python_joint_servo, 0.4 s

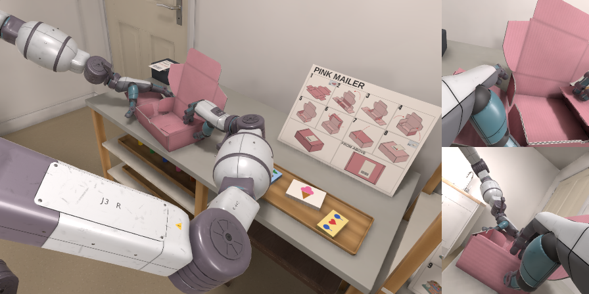R joints 74 39 -53 78 134 -58 -85, 765 -68 72, 4 66 -75, 6 74 66, 37, tips 21 21 154, 30 78 155, 6 79 155. L joints 105 55 -108 95 136 -6 3, 771 146 34, -6 -76 -64, -100 8 0, 119, tips 21 43 131, 31 -160 131, 6 -159 132. Torso joints 418. Base. Camera 135 -665 641, 64 47 -60, 64 -76 9
right.servo_j([1.292, 0.673, -0.921, 1.361, 2.341, -1.006, -1.478])
right.gripper.move(0.037)
right.move_thumb(0.021, 0.021, 0.154)
right.move_index(0.030, 0.078, 0.155)
right.move_middle(0.006, 0.079, 0.155)
left.servo_j([1.830, 0.956, -1.878, 1.654, 2.372, -0.104, 0.049])
left.gripper.move(0.119)
left.move_thumb(0.021, 0.043, 0.131)
left.move_index(0.031, -0.160, 0.131)
left.move_middle(0.006, -0.159, 0.132)
torso.move(0.418)
base.move(0.000, 0.000, 0.000)

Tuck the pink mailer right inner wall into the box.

right.servo_j([1.293, 0.671, -0.921, 1.360, 2.340, -1.006, -1.479])
right.gripper.move(0.035)
right.move_thumb(0.021, 0.022, 0.154)
right.move_index(0.030, 0.077, 0.154)
left.servo_j([1.771, 0.951, -1.792, 1.619, 2.430, -0.166, -0.029])
left.move_thumb(0.021, 0.043, 0.130)
left.move_index(0.030, -0.159, 0.131)
